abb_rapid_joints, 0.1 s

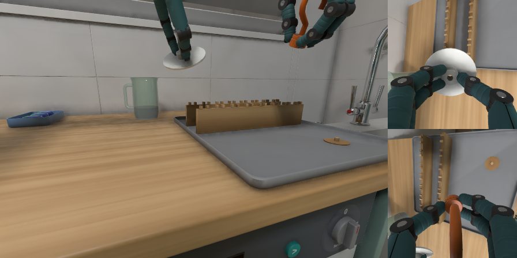R joints 114 74 -60 114 90 -92 -139, 521 -178 1081, 41 5 -91, -81 -43 -39, 17, tips 0 -17 146, 12 17 147, -12 16 146. L joints 121 56 -72 112 76 -77 100, 545 21 1064, 55 -22 -81, -82 -30 -48, 15, tips 0 15 145, 12 -17 146, -12 -18 146. Torso joints 419. Base. Head 0 14. Camera 194 0 1000, 97 0 -25, 0 -100 0
T_ROB_R: MoveAbsJ [113.7,73.6,-60.3,113.5,89.8,-91.7,-139.3], vmax, fine, tool0;
T_ROB_R: g_MoveTo 16.7;
T_ROB_R: Set_thumb [0.0,-17.3,145.7];
T_ROB_R: Set_index [11.5,17.1,146.8];
T_ROB_R: Set_middle [-11.5,15.9,146.2];
T_ROB_L: MoveAbsJ [121.0,56.0,-71.8,111.6,76.4,-76.9,100.4], vmax, fine, tool0;
T_ROB_L: g_MoveTo 15.0;
T_ROB_L: Set_thumb [0.0,15.1,145.3];
T_ROB_L: Set_index [11.5,-16.6,146.5];
T_ROB_L: Set_middle [-11.5,-17.5,145.8];
Set_torso [418.9];
Set_base [0.0,0.0,0.0];
Set_head [0.0,14.3];

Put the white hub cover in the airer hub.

T_ROB_R: MoveAbsJ [113.3,72.8,-60.4,113.3,90.5,-91.5,-138.9], vmax, fine, tool0;
T_ROB_R: g_MoveTo 1.5;
T_ROB_R: Set_thumb [0.0,-7.9,142.6];
T_ROB_R: Set_index [11.5,8.0,143.8];
T_ROB_R: Set_middle [-11.5,10.8,144.2];
T_ROB_L: MoveAbsJ [117.4,60.6,-70.4,115.5,70.0,-74.0,110.0], vmax, fine, tool0;
T_ROB_L: g_MoveTo 0.0;
T_ROB_L: Set_thumb [0.0,6.1,142.3];
T_ROB_L: Set_index [11.5,-9.2,144.0];
T_ROB_L: Set_middle [-11.5,-11.6,143.9];
Set_torso [421.5];
